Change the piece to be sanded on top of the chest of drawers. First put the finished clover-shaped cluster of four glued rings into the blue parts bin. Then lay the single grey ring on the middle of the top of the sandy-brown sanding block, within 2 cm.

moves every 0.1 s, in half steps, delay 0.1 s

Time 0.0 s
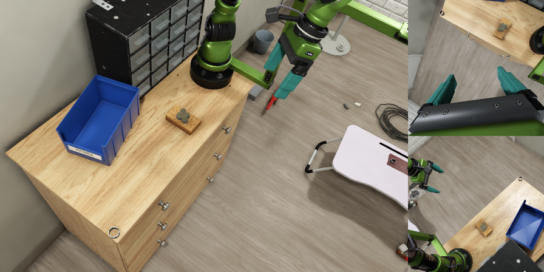C555 R560633383476596485492513599094e542593460

hold
R493510505
R482526514501500503500
R469548523502500505500
R455566532504502506500
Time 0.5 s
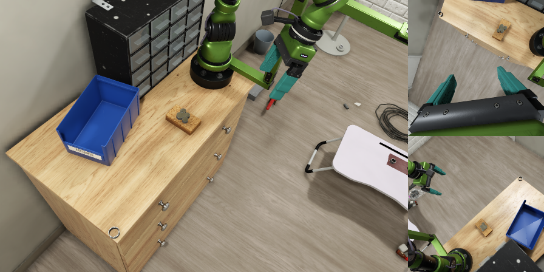C555 R557637384475596486492513599094e541592462

R447578536503502508500
R443580539503502508500
R442582541504502511500
R444582541505502512500
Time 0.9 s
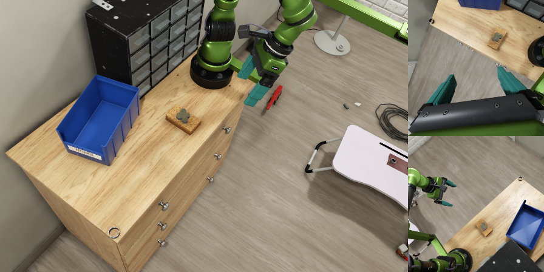C555 R546654392469594488493510599094e539591471

R444582541505500512500
R444582541505500512500
R445582540505502512500
R443582539505502512500
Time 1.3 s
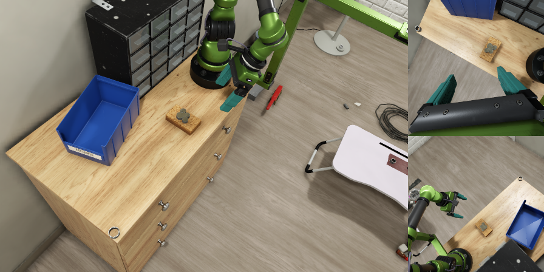C555 R534672401461592492493506600094e538591476

R442582541504502511500
R444582541504502511500
R447578539505502509500
R451572536503500508500
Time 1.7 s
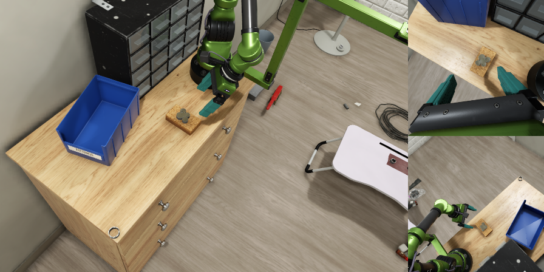C555 R522690410453588496494502600094e538591473

R462556528502500505500
R475538519
R487520509
hold
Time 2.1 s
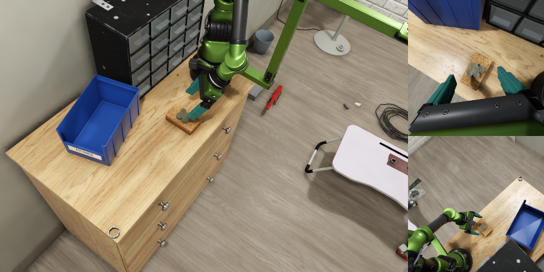C555 R515701415451587497494500600094e537591467

hold
hold
R500500500
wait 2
R493516496502500501496
R484532492502500501491
R482540491
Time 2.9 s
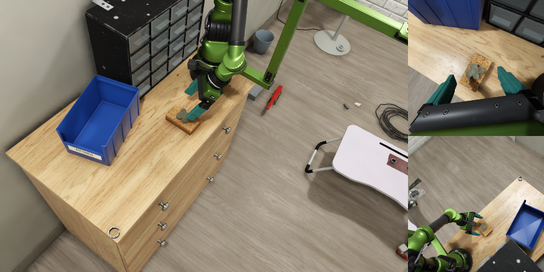C555 R514702415451587497494500600094e537592465

R484542492499500502488
R485536495
R487528498
R494516499
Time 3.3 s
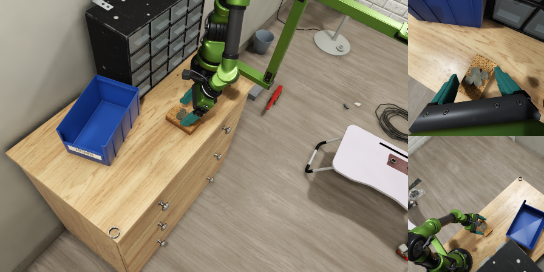C555 R510711413450586497494500600082e537594454

hold
hold
R500498500498500499460
R500500500500500500460
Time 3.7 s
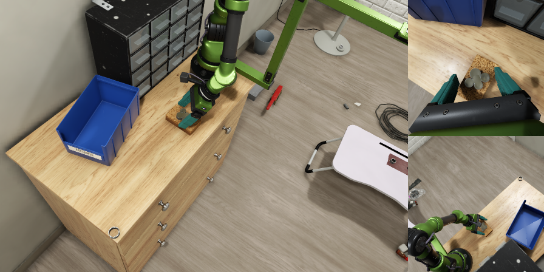C555 R509713413450586497494500600082e537595452

R499500502500500500460
hold
hold
R500500500500500500460
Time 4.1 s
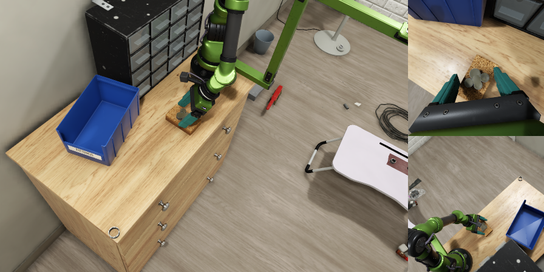C555 R509713413450586497494500600078e537595452

R500500500500500500460
R501500498500500500490
R500500500500500500490
R500500500500500500490
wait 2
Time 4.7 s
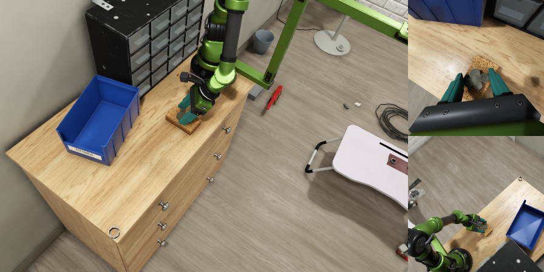C555 R509713413450587497494500600056e537595452

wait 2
R496482498501502498500
R491462496502506496500
R477444488500510496500
R461432479500510496500
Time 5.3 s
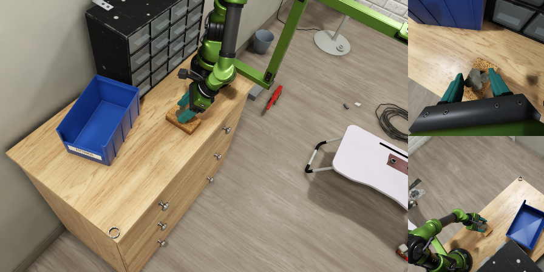C555 R508707413451587499497500600056e536593456

R451428473500510496500
R444428470500512496500
R435434470501514494500
R428440469499516493500
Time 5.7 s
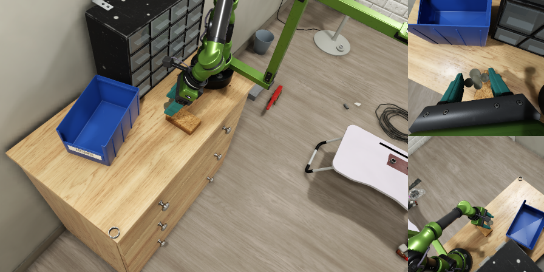C555 R498694408455589502504500600056e535592464

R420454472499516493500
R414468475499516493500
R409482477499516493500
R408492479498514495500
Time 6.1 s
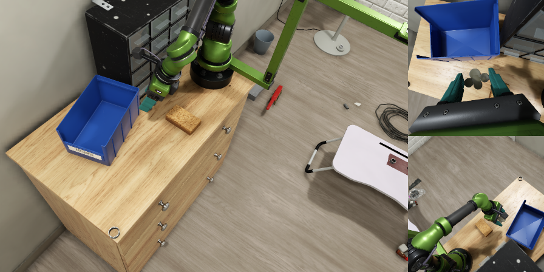C555 R482684402461592507517500599056e531593460

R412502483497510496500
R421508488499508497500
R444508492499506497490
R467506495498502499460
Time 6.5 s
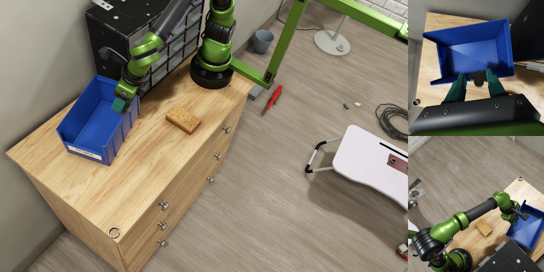C555 R461684398466593510526499597046e524596450

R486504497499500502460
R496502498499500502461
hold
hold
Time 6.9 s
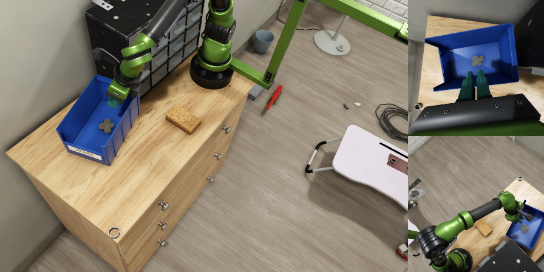C555 R458684398466593509526500596011e522598448

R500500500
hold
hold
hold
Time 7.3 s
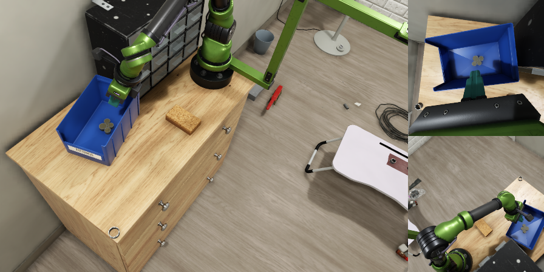C555 R458684398465593509526500596000e522598448

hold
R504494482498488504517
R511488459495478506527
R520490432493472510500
